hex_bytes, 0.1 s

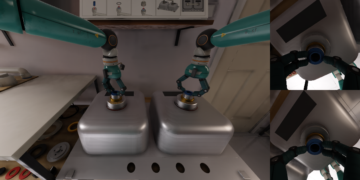R 271 240 385, 0 100 0, 71 0 -70, 35, tips 0 -28 130, 12 24 131, -12 24 131. L -101 241 385, 0 100 2, 82 1 -57, 35, tips 0 28 130, 12 -24 131, -12 -23 130. Base. Head 0 30. Camera 269, 0 50 87, 100 0 0

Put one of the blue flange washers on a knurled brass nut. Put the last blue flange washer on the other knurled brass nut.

800800800800800800D6F8007E9818800800800800814814800800800800800800D6C8008148028007EC8068007F27FE800800800800800
